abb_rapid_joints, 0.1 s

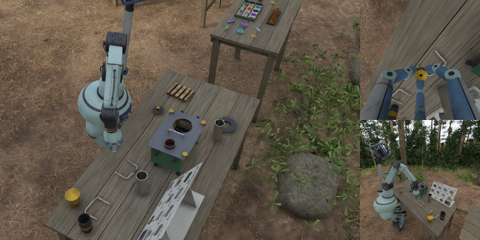R joints 60 18 114 14 43 -76, 200 -379 138, 0 0 -100, 99 11 0, 21, tips 0 -16 146, 18 10 146, -16 10 146. Torso joints 167. Base. Camera 955 -1329 1575, -27 65 -71, 90 42 5
MoveAbsJ [60.2,18.2,113.8,13.7,43.2,-76.3], vmax, fine, tool0;
g_MoveTo 20.9;
Set_thumb [0.0,-16.5,146.4];
Set_index [17.7,9.7,145.9];
Set_middle [-15.8,10.0,145.8];
Set_torso [167.0];
Set_base [0.0,0.0,0.0];

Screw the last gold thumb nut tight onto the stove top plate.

MoveAbsJ [57.6,16.3,112.8,12.7,45.4,-89.8], vmax, fine, tool0;
g_MoveTo 6.3;
Set_thumb [0.0,-6.3,141.7];
Set_index [4.7,3.7,138.9];
Set_middle [-4.3,1.5,139.4];
Set_base [0.1,0.0,0.0];
